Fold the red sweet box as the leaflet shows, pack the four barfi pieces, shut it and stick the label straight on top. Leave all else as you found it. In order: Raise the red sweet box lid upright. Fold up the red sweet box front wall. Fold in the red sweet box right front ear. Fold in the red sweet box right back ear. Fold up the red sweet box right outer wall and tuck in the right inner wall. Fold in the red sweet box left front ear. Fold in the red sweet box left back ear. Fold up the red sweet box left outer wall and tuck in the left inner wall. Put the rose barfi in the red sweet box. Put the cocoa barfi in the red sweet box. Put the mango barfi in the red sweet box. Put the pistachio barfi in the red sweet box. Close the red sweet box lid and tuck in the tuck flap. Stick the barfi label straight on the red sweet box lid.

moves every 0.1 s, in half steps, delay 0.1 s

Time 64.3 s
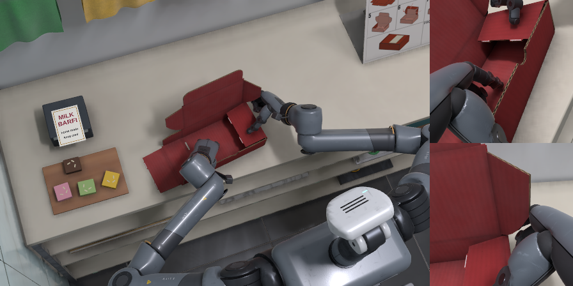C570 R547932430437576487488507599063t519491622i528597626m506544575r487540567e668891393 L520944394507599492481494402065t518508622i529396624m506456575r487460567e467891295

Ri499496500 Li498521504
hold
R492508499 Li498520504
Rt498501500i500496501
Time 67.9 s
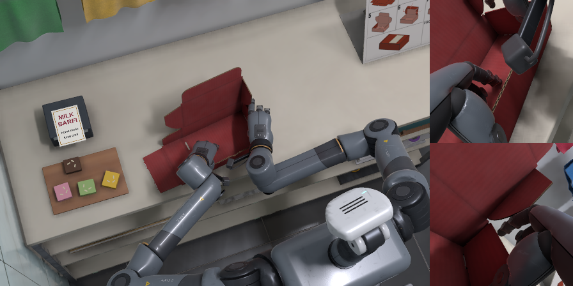C570 R554935429516581557493443582063t523490622i528595626m506544575r487540567e634898400 L519944392508599492479493403071t517511621i529391622m506456575r487460567e467890294

R486498500e483494506 L497540494t500496501i497530506
R486486500 L497540492t500497500
R488472499502496496500t490503499 L496542486t499499499
R494448501497494506500t493503499i500501499 Lt499500500i498521504
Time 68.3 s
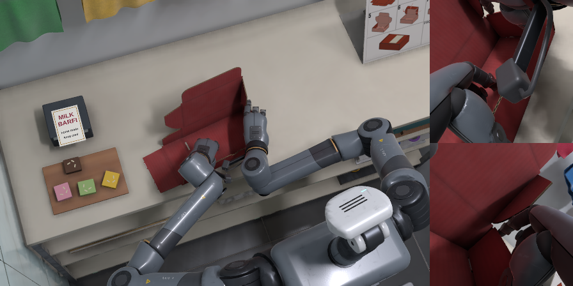C570 R551934428518580558492443581061t511492622i528594627m506544575r487540567e631898400 L520944394508599492480494402063t518507623i528400625m506456575r487460567e467891295

R505432505490492519500t497502500i500503499 Li498519503
R515436510487488526500i500504499e560472513 Li498518503
R522450514489486525500t500501500 Li498519503
R522474518490486519500t502501500 Lt500501500i498519504
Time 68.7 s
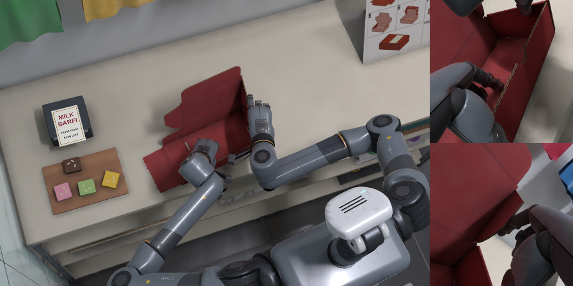C570 R551922427504584554495446584061t508492621i528596626m506544575r487540567e638895402 L520944394507599492480494402064t517508623i529397625m506456575r487460567e467891295

R518496516489486513500t508496501 Lt500504500
R509504511493490507500t509494501i501505499 Lt500505499
Rt507495500i501507498 Lt500504499i498519504
R496504504i501507498 Lt500502499i498518503
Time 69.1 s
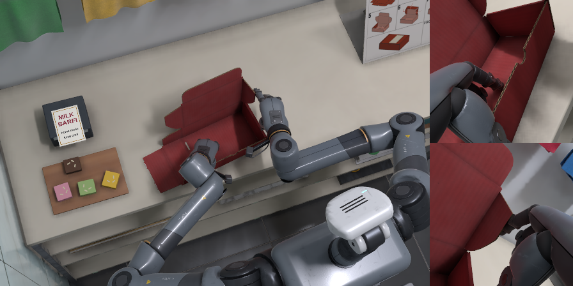C570 R555918429490587548493451587065t513489622i528598626m506544575r487540567e650891402 L520944394507599492480494402068t517512622i529397625m506456575r487460567e467891295

Li498517503
Ri500503499
Li499515503
Li499514503
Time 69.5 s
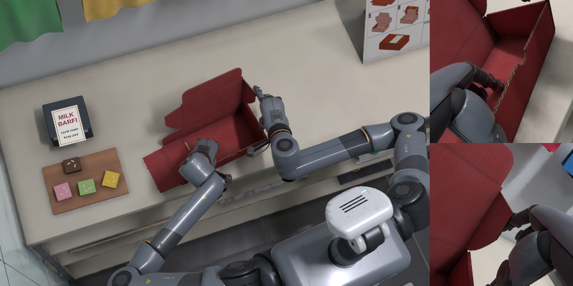C570 R555919429490587548493451587071t517487622i529605624m506544575r487540567e650891402 L520944394507599492480494402069t517514621i529399625m506456575r487460567e467891295

R496504504 Li499513503
Lt500498500i499513502
Li499511502
Lt500497501i499510502
Lt499497501i499509502
R496502504i500499500 Lt499496501i499508502
Ri500498500 Li499507502
R496506504i500497500 Lt500498500i499506501
R496510504i500497501
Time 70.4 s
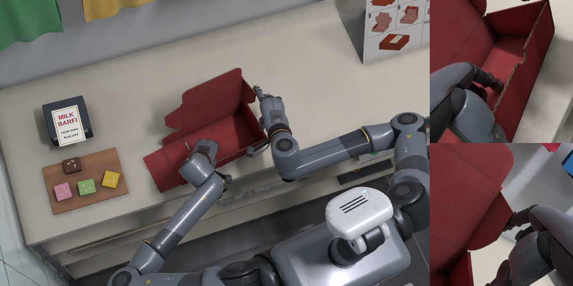C570 R555919430490587548493451587070t517487622i529605623m506544575r487540567e650891402 L520944394507599492480493402065t517508622i529397624m506456575r487460567e467891295

R496516502i499496501 Lt500503500i499506501
R496522502498502500500i499495502 Li499505501
R496526504i499494502 Lt500503499
R498532504500500500500i500495501 Li500504501
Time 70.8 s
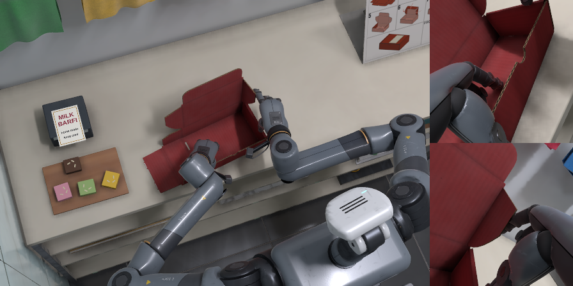C570 R555921429489587548494451587068t516488622i528599625m506544575r487540567e650892401 L520944393507599492480493402069t517511622i529395624m506456575r487460567e467891295

R499536506i499495501
Rt502498500 Lt500501501
Li499505501
Rt502496499
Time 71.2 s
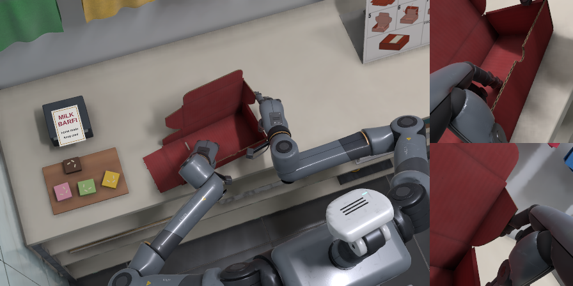C570 R555921429489588547493453588063t516490622i528594626m506544575r487540567e650893401 L520944393507599492480493402071t517512622i529393623m506456575r487460567e467891295

Rt502496498 Lt500501500
Rt503495498
R499534512i500501500 L497540494
Rt503495499
